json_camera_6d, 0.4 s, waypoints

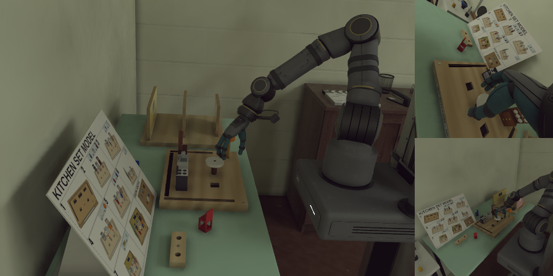R 74 48 1191, -7 90 42, -84 18 -52, 51, tips 13 7 105, 18 71 106, 4 71 105. Base. Camera 621, 6 -91 -41
{"arm": {"position": [0.074, 0.048, 1.191], "rotation": [0.545, 0.385, -0.745, -0.836, 0.181, -0.518], "gripper": 0.051, "thumb": [0.013, 0.007, 0.105], "index": [0.018, 0.071, 0.106], "middle": [0.004, 0.071, 0.105]}, "base": [0.000, 0.000, 0.000]}

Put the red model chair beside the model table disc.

{"arm": {"position": [0.043, 0.088, 1.106], "rotation": [0.640, 0.354, -0.682, -0.766, 0.220, -0.604], "gripper": 0.041, "thumb": [0.013, 0.012, 0.105], "index": [0.018, 0.065, 0.106], "middle": [0.004, 0.067, 0.105]}, "base": [0.000, 0.000, 0.000]}
